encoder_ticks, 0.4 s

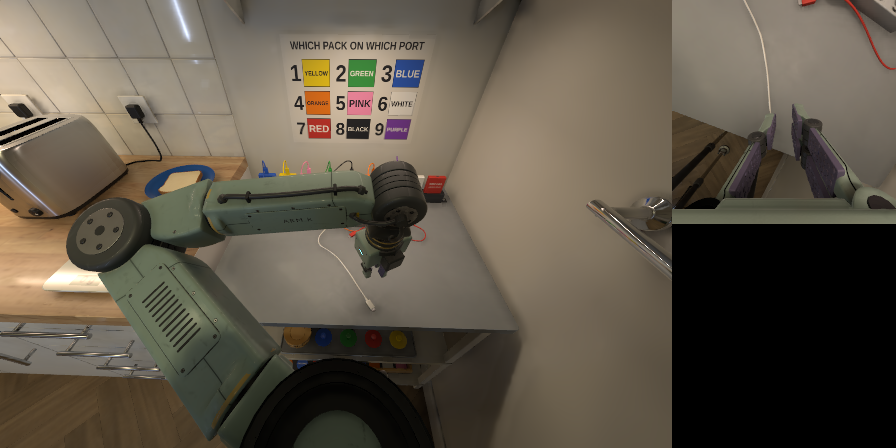R joints -58 101 65 143 -105 -94 67, 526 -81 106, 20 -2 -98, 41 -91 10, 20. Torso joints 596. Base. Head 1 45. Camera 238 1 529, 71 1 -70, 1 -100 0
1389,3195,2790,3679,855,977,2814,20,596,0,0,2048,2054,2555

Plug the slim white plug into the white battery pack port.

1401,3163,2874,3637,792,980,2798,20,596,0,0,2048,2053,2555
